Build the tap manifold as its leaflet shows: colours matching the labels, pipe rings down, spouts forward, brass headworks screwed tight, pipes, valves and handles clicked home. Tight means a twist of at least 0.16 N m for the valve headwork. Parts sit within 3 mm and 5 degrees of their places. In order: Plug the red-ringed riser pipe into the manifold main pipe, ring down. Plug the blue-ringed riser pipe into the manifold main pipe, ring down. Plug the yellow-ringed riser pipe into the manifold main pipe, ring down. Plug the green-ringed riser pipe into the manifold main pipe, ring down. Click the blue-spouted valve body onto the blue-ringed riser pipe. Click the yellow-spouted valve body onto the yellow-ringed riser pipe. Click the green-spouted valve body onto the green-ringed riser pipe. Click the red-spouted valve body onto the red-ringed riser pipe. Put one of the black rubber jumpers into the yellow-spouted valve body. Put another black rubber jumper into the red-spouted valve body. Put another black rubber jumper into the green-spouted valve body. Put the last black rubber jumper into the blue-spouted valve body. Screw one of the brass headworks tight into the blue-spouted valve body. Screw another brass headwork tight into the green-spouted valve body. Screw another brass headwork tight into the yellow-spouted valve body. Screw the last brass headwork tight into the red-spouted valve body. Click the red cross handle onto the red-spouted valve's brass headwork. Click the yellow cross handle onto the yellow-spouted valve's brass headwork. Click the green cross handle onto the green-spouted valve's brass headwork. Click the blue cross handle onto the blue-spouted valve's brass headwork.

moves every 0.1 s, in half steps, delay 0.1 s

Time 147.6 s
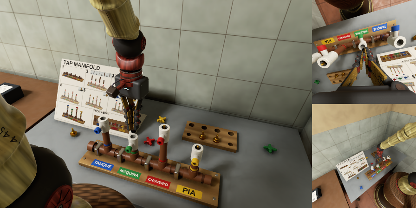C534 R481609380500600500413500550004e463461313

R501496499
hold
R501498499
hold
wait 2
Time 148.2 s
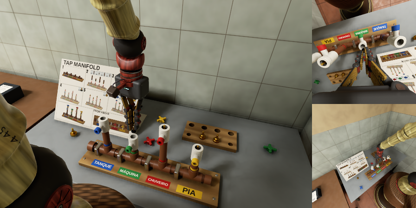C534 R481609380500600500413500550004e463461313

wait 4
R501498496
R500500492
R498502487
R498502487
R498502490
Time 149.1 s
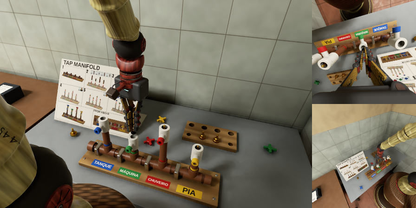C534 R481609379500600500413500550004e463461312

R500504492
R500506494
R500508494
R500508497
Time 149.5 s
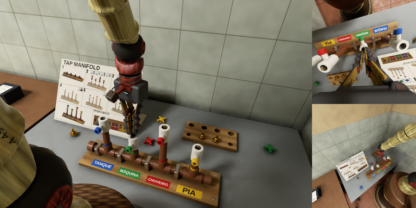C534 R481611378500600500413500550004e463462313

R500510497
R500510497
R500510497
R501508499
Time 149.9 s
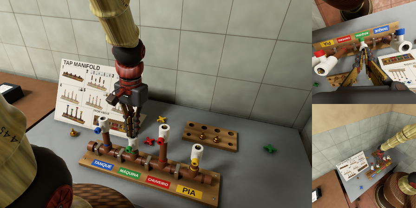C534 R481614377500600500413500550004e464463315

R501506499
hold
hold
R500498497500500500517
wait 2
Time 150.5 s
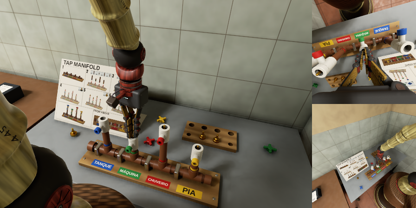C534 R481615378500600500413500550004e464463316

hold
hold
hold
hold
